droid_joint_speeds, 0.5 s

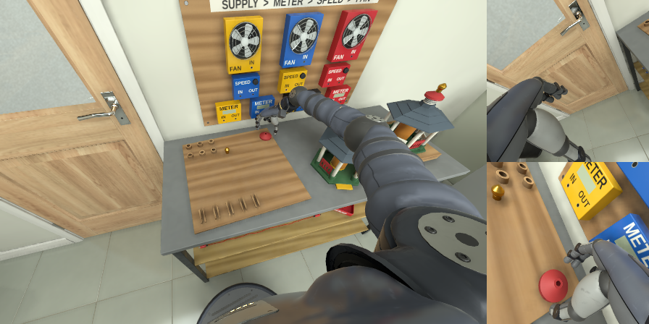R joints 69 44 -75 42 108 -51 -49, 688 -408 52, 1 1 -100, 83 56 1, 69, tips 15 5 125, 24 88 126, 6 89 126, -10 41 66, -21 39 59. L joints 90 87 -64 131 82 -83 44, 420 340 312, 0 0 -100, -100 0 0, 96, tips 15 12 123, 21 -106 124, 4 -106 125, -13 -107 122, -28 -104 102. Torso joints 709. Base. Camera 121 -32 597, 59 -27 -76, -41 -91 0

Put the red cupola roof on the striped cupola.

[-0.10, -0.08, 0.06, -0.14, 0.03, 0.05, -0.16, 0.29, 0.000, 0.000, 0.000, 0.000, 0.000, 0.000, 0.000, 0.000, 0.000, 0.000, 0.000, 0.000, 0.000, 0.000, 0.000, 0.00, 0.00, 0.00, 0.00, 0.00, 0.00, 0.00, 0.00, 0.000, 0.000, 0.000, 0.000, 0.000, 0.000, 0.000, 0.000, 0.000, 0.000, 0.000, 0.000, 0.000, 0.000, 0.000, 0.000, 0.000, 0.000, 0.000]
